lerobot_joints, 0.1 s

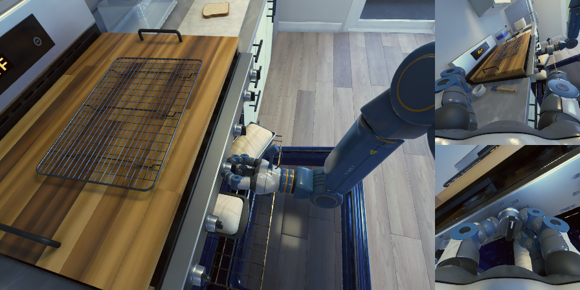R joints 73 53 8 112 110 78 -66, 408 -481 307, 100 0 -1, -1 -85 -53, 21, tips 0 -22 114, 17 24 117, -18 20 116. L joints 10 12 -10 133 79 72 -85, 397 100 577, 35 -93 -7, -86 -29 -41, 115, tips 0 72 116, 15 -71 117, -15 -71 117. Torso joints 192. Camera 311 -215 827, 25 -53 -81, -96 -26 -12
{"right_j1.pos": 72.9, "right_j2.pos": 53.3, "right_j3.pos": 7.9, "right_j4.pos": 112.1, "right_j5.pos": 110.0, "right_j6.pos": 78.1, "right_j7.pos": -66.3, "right_grip.pos": 19, "right_thumb_x.pos": 0.0, "right_thumb_y.pos": -21.8, "right_thumb_z.pos": 114.4, "right_index_x.pos": 17.4, "right_index_y.pos": 24.1, "right_index_z.pos": 117.0, "right_middle_x.pos": -18.4, "right_middle_y.pos": 20.0, "right_middle_z.pos": 115.9, "left_j1.pos": 10.4, "left_j2.pos": 11.7, "left_j3.pos": -10.0, "left_j4.pos": 133.2, "left_j5.pos": 79.4, "left_j6.pos": 72.0, "left_j7.pos": -84.5, "left_grip.pos": 100, "left_thumb_x.pos": 0.0, "left_thumb_y.pos": 72.0, "left_thumb_z.pos": 115.6, "left_index_x.pos": 15.2, "left_index_y.pos": -70.7, "left_index_z.pos": 117.3, "left_middle_x.pos": -15.2, "left_middle_y.pos": -70.7, "left_middle_z.pos": 117.3, "t1.pos": 191.5}

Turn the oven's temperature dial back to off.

{"right_j1.pos": 71.0, "right_j2.pos": 53.7, "right_j3.pos": 5.8, "right_j4.pos": 111.1, "right_j5.pos": 110.4, "right_j6.pos": 80.0, "right_j7.pos": -85.0, "right_grip.pos": 6, "right_thumb_x.pos": 0.0, "right_thumb_y.pos": -3.8, "right_thumb_z.pos": 103.3, "right_index_x.pos": 7.5, "right_index_y.pos": 5.1, "right_index_z.pos": 106.0, "right_middle_x.pos": -5.3, "right_middle_y.pos": 8.1, "right_middle_z.pos": 108.0, "left_j1.pos": 10.4, "left_j2.pos": 11.8, "left_j3.pos": -9.9, "left_j4.pos": 133.1, "left_j5.pos": 79.4, "left_j6.pos": 72.0, "left_j7.pos": -84.5, "left_grip.pos": 100, "left_thumb_x.pos": 0.0, "left_thumb_y.pos": 72.0, "left_thumb_z.pos": 115.6, "left_index_x.pos": 15.2, "left_index_y.pos": -70.7, "left_index_z.pos": 117.3, "left_middle_x.pos": -15.2, "left_middle_y.pos": -70.7, "left_middle_z.pos": 117.3, "t1.pos": 191.6}
